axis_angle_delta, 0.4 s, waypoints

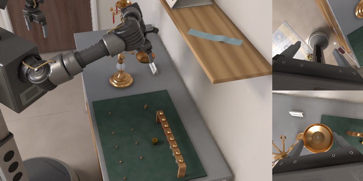R 617 -392 277, 24 -9 -97, -37 -93 0, 96. L 368 120 364, 0 0 -100, 0 -100 0, 110. Base. Camera -570 -1138 1312, 61 41 -68, 57 -82 1

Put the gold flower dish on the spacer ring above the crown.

right position: 1.0 10.3 5.5; rotation: -0.07 0.95 0.29 0.2; gripper: 8.6
left position: 0.0 0.1 0.0; rotation: -0.73 -0.65 -0.19 0.1
base: 0.0 0.0 0.0
